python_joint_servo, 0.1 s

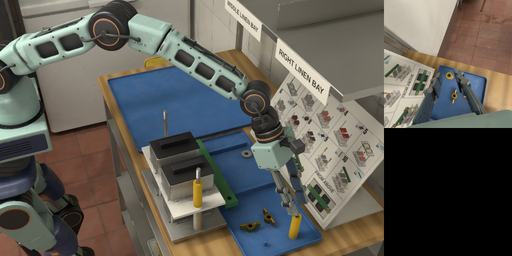R joints 36 59 -6 58 -9 37 29, 612 -526 128, 25 -43 -87, -87 -50 0, 36. Torso joints 421. Base. Camera 102 -1122 970, 29 72 -64, 93 -37 0
arm.servo_j([0.620, 1.021, -0.106, 1.007, -0.166, 0.641, 0.502])
arm.gripper.move(0.036)
torso.move(0.421)
base.move(0.000, 0.000, 0.000)

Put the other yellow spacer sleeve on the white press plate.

arm.servo_j([0.622, 1.048, -0.108, 1.000, -0.165, 0.621, 0.504])
